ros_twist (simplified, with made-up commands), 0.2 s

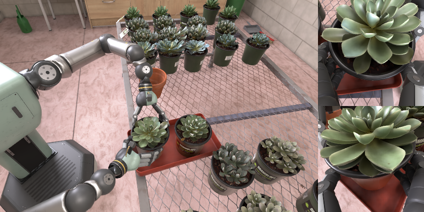R 567 275 118, -1 93 -38, 100 0 -2, 109, tips 0 -65 146, 23 71 146, 0 62 146, -23 53 147. L 533 357 140, 49 -54 -68, -74 -67 0, 109, tips 0 64 149, 23 -78 144, 0 -62 146, -23 -49 148. Camera 816 -37 801, -35 57 -74, 84 55 3

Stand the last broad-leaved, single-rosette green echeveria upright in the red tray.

right_twist: {linear: {x: -0.001, y: -0.001, z: -0.049}, angular: {x: 0.00, y: 0.00, z: 0.00}}
right_gripper: {position: 0.094}
right_thumb: {thumb_x: 0.000, thumb_y: 0.000, thumb_z: 0.000}
right_index: {index_x: 0.000, index_y: 0.000, index_z: 0.000}
right_middle: {middle_x: 0.000, middle_y: 0.000, middle_z: 0.000}
right_ring: {ring_x: 0.000, ring_y: 0.000, ring_z: 0.000}
left_twist: {linear: {x: -0.001, y: 0.000, z: -0.048}, angular: {x: 0.00, y: 0.00, z: 0.00}}
left_gripper: {position: 0.094}
left_thumb: {thumb_x: 0.000, thumb_y: 0.000, thumb_z: 0.000}
left_index: {index_x: 0.000, index_y: 0.000, index_z: 0.000}
left_middle: {middle_x: 0.000, middle_y: 0.000, middle_z: 0.000}
left_ring: {ring_x: 0.000, ring_y: 0.000, ring_z: 0.000}
